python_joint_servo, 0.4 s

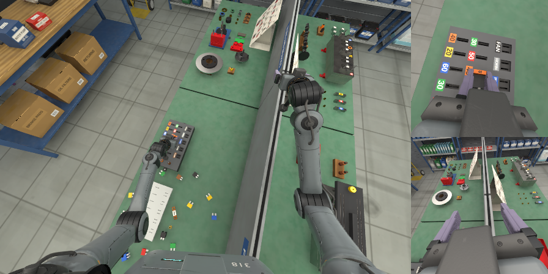R joints 25 20 -11 105 0 -70 20, 684 -314 512, 85 -19 -49, -16 -98 9, 94. L joints 3 2 4 68 -16 -32 -6, 550 228 68, 62 -18 -77, -27 -96 0, 28. Torso joints 716. Base. Camera 216 3 973, 36 2 -93, 6 -100 0
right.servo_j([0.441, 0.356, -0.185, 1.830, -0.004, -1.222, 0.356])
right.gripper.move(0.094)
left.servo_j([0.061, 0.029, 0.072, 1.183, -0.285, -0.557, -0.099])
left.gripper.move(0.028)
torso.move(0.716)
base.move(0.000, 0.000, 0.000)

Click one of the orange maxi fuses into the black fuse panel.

right.servo_j([0.441, 0.357, -0.185, 1.830, -0.003, -1.221, 0.356])
left.servo_j([0.061, 0.029, 0.072, 1.184, -0.286, -0.558, -0.099])
left.gripper.move(0.040)
